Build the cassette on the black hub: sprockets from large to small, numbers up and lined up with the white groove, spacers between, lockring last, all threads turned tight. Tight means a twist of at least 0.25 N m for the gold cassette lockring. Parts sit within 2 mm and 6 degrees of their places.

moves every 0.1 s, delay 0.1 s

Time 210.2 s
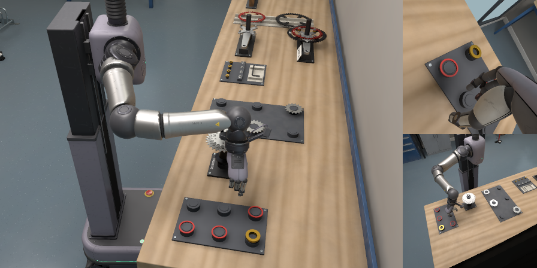C538 R527713453498598521513521403031t512509605i513570606m505537562r492534556e449666469

R525515477481462493500
R516510485487473494500
hold
R504501497
hold
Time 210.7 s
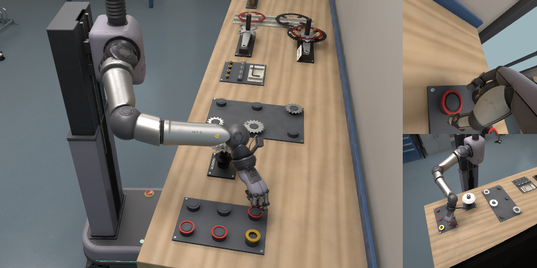C538 R535718444500600500553500415032t512508605i513570606m505537563r492534556e447666469

hold
R500499501
hold
hold
R499499501
R498499501
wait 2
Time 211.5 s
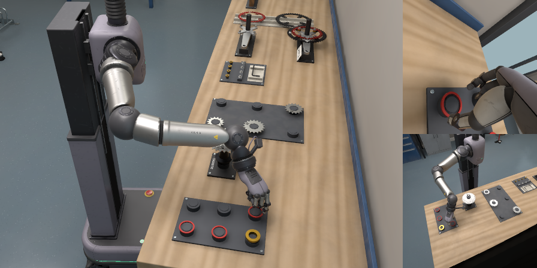C538 R536718444500600499554499416032t512508605i513570606m505537563r492534556e447666469

hold
hold
R500507501
R500515500
R500521500
R500520500
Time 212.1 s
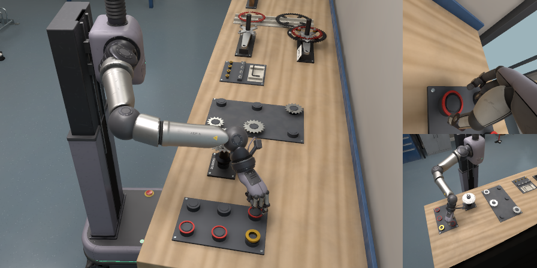C538 R535720444500600499554499416032t512508605i513570606m505537563r492534556e447666469

R500514501
hold
hold
R499499501t500504500i500497500
Rt500505500i500496500
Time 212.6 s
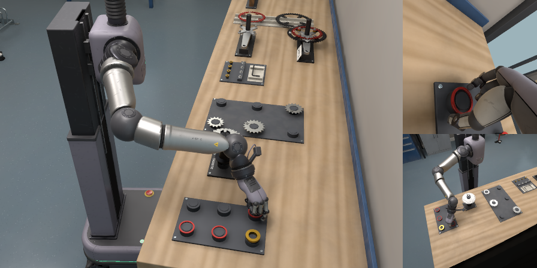C538 R536725444501600499554499416032t512508605i513570606m505537563r492534556e448667469

Ri500496500
Rt500504500i500495500
Rt500504500i500495500
Rt500504500i500494500
Rt500503499i500497499m500500499r500500499
Rt500504499i500496499m500500498r500500498
Rt500506499i500494499m500500497r500500497
hold
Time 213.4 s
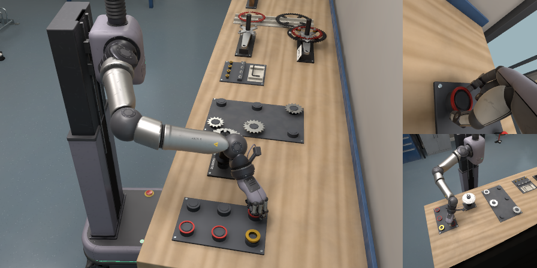C538 R535725444500600499554499416024t512513604i513564605m505537561r492534555e448667469

Rm500500497r500500498
hold
hold
R499488505r500501499
R496476511
R491461526
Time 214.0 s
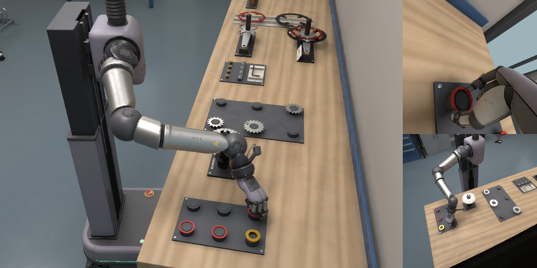C538 R535724444500600499554499416024t512513604i512564605m505537558r492534552e447667469

R484453541500499500500
R479448555
R476446562
R475446567500499500500
R474448568
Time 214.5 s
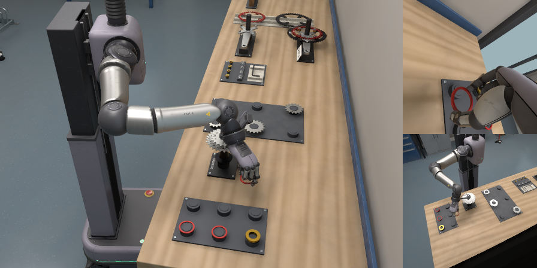C538 R529705462501600499555498416024t512513604i512564605m505537558r492535551e441661468

R474454567
R475461564500499501500
R480473554e511503501
R484484543500499501500e512504502
R488495534e510505502
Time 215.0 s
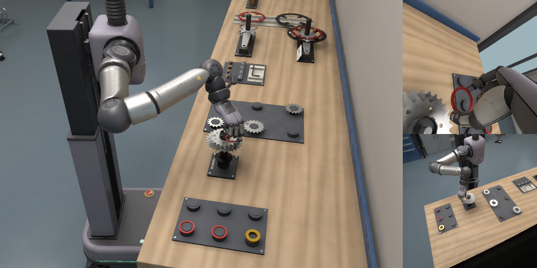C538 R520690486501600498556498417024t512513604i512564605m505537558r492535551e441659468

R490504529
R491513525
R492519521
R495516514
hold
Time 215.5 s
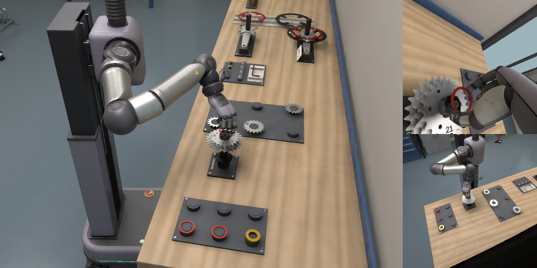C538 R516693496501600498556498417024t512513604i512564605m505537558r492535551e444661468

R499503503500499500500
hold
R500500501
hold
R500500501
R500502501
R500503501
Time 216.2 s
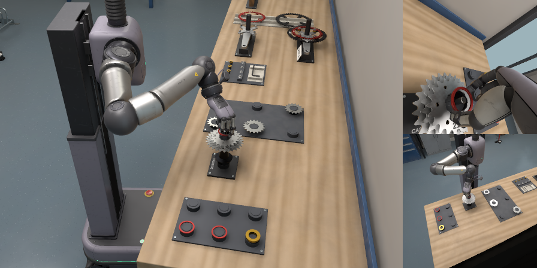C538 R516695497501600499557498418024t512513604i512564605m505537558r492535551e444662468

R500504501
R500504501
R500504501
hold
hold
